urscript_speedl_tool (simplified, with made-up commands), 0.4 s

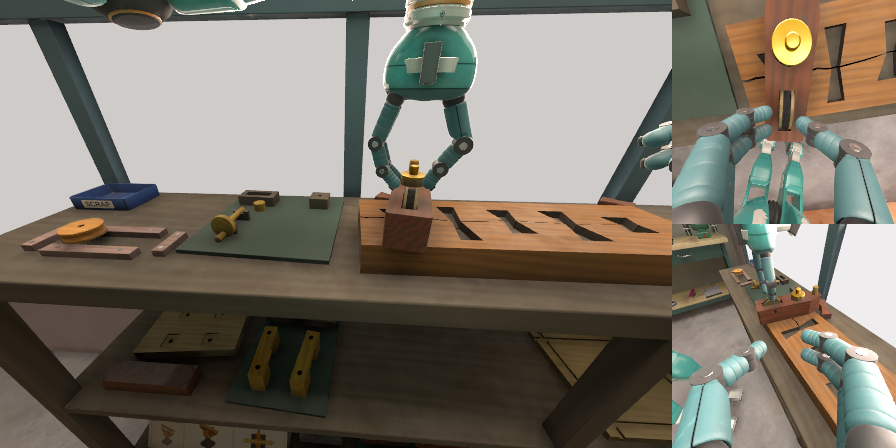R 300 43 213, -76 44 48, 53 0 85, 37, tips 0 -28 145, 12 26 146, -12 26 146. L 97 89 300, 1 100 3, 96 0 -29, 26, tips 0 22 146, 12 -21 146, -12 -21 147. Base. Head 33 28. Camera 223, 0 47 88, 100 0 0

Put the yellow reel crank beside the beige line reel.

right: speedl(in_tool([0.000, 0.000, 0.000, 0.00, 0.00, 0.00]), a=5)
right: rq_move(180)
right: set_thumb([0.000, 0.000, 0.000])
right: set_index([0.000, 0.000, 0.000])
right: set_middle([0.000, 0.000, 0.000])
left: speedl(in_tool([-0.008, -0.108, -0.045, -0.01, 0.00, 0.52]), a=5)
left: rq_move(204)
left: set_thumb([0.000, -0.003, 0.000])
left: set_index([0.000, 0.000, 0.000])
left: set_middle([0.000, 0.000, 0.000])
set_base([0.000, 0.000, 0.000])
set_head([0.00, 0.00])
